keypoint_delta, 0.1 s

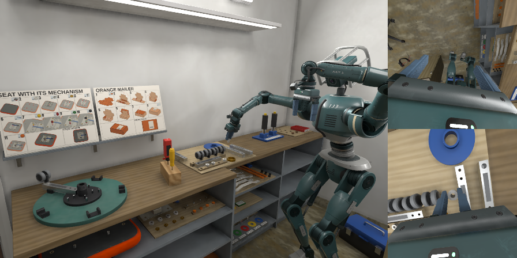R 258 496 1665, -22 93 29, 79 0 62, 24. L 501 206 1059, 0 100 0, -24 0 97, 110. Base. Camera 1408, 0 25 97, 100 -1 0

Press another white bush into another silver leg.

R522499545516498520478498491 L500500500 B500500500
